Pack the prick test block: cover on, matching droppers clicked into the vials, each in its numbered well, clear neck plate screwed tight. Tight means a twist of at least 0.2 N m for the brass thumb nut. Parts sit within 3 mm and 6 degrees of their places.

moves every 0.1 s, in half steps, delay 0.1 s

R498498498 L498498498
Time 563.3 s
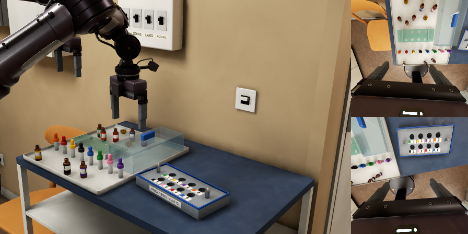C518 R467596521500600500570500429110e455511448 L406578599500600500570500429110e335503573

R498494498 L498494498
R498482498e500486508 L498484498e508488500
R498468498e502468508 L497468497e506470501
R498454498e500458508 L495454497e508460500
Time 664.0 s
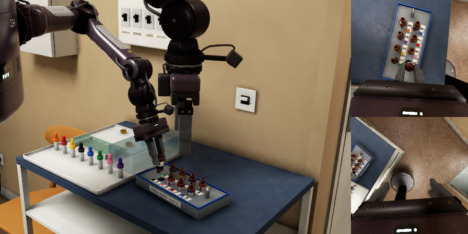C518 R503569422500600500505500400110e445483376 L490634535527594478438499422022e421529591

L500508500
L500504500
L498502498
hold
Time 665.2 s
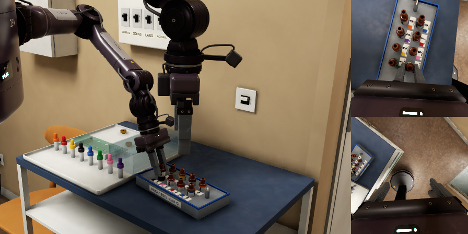C518 R503569422500600500505500400110e445483376 L491643536528594478439500421022e425532589

L498516498
L498512498
hold
L498500500
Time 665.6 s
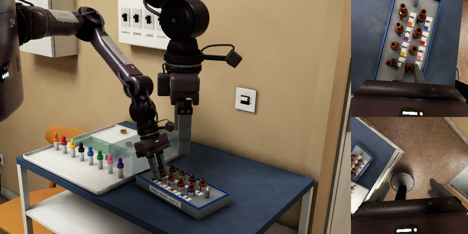C518 R503569422500600500505500400110e445483376 L491646535528594478439500421022e425533588

hold
hold
L498500500500500500511
hold
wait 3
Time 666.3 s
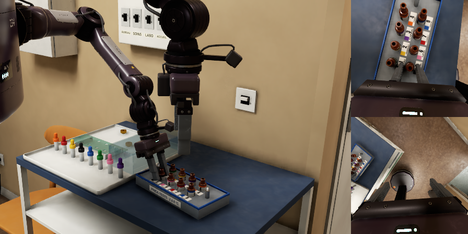C518 R503569422500600500505500400110e445483376 L491646536528594478439500421033e425533588

hold
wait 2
L498478498
L498456498500500500540
L498440500502500500540
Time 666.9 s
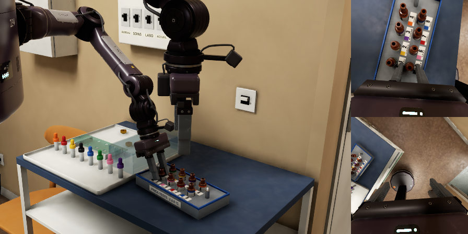C518 R503569422500600500505500400110e445483376 L491641536528594478439500421033e423532589

L493432504502500502540
L475436524503500505540
L456446549506500507540
L439460567506500509539
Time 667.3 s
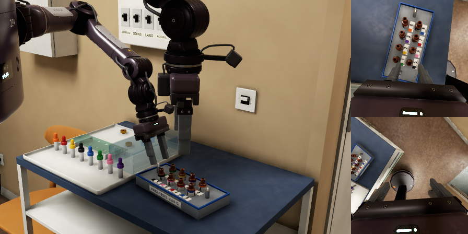C518 R503569422500600500505500400110e445483376 L487629540526595480439500421061e414528594

L429474577508502508500
L425484584508502508500
L425490584507500511500
L424496583507500511500
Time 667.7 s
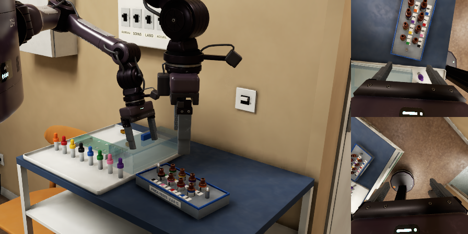C518 R503569423500600500505500400110e445483376 L472624557520597485438500421093e394529598

L426500582508502508500
L424504583508502508500
L425506584508500508500
L424510583508500508500
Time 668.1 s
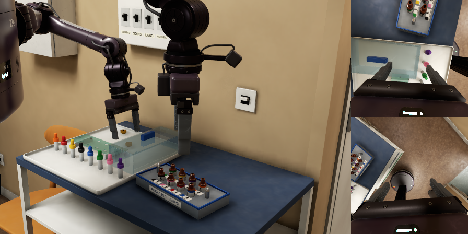C518 R503569422500600500505500400110e445483376 L454625578512599490438500422093e376531597

L426514582506500509500e446510487
L428520582506500509500
L430524579508500508500
L434530572508500508500
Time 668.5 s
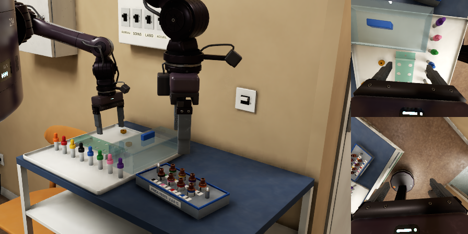C518 R503569423500600500505500400110e446483376 L439628594507600494437500422093e365532594

L442534562508500507500
L458532542506500507500
L475526526505500505500
L487520513
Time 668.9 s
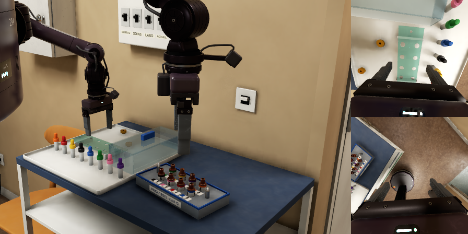C518 R503569423500600500505500400110e446483376 L429636606501600499437500422093e364531593

L491514504e509506502
L496510501e509506502
L498506498502500502500e511500504
L498502498e507498503
